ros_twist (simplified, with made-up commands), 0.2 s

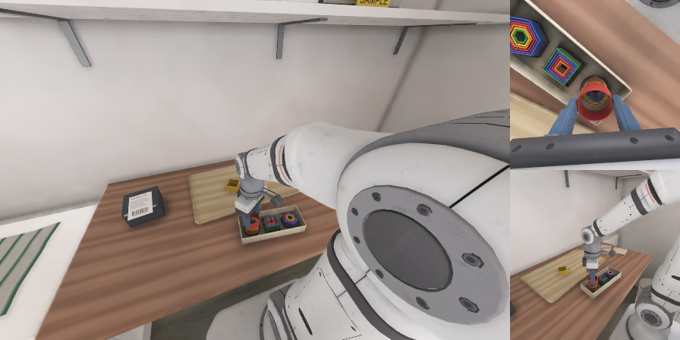R 341 10 74, 0 0 -100, -61 79 0, 51. Base. Camera 5 121 560, 74 -27 -62, -34 -94 0

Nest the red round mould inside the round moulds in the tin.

twist: {linear: {x: 0.003, y: 0.003, z: -0.071}, angular: {x: 0.00, y: 0.00, z: 0.00}}
gripper: {position: 0.048}
cmd_vel: {linear: {x: 0.000, y: 0.000}, angular: {z: 0.00}}
